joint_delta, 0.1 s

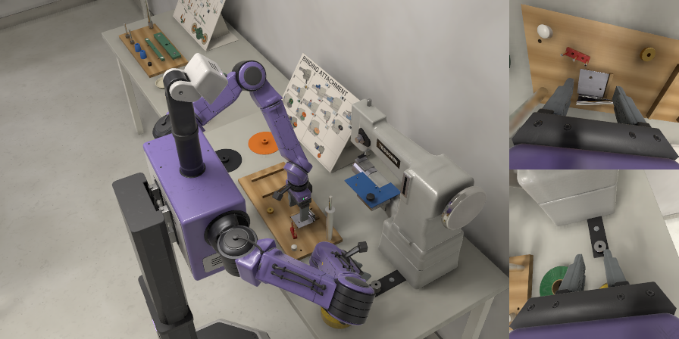R joints 96 59 42 129 -5 64 86, 455 -224 117, 64 3 -77, 4 -100 0, 34. L joints 112 12 30 107 93 38 -114, 419 119 80, 0 0 -100, -1 100 0, 69. Torso joints 826. Base. Camera -204 -1096 1627, 26 67 -70, 91 -42 -6

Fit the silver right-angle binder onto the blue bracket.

R500500500499501499500500 L472490496476492490508500 B500500500
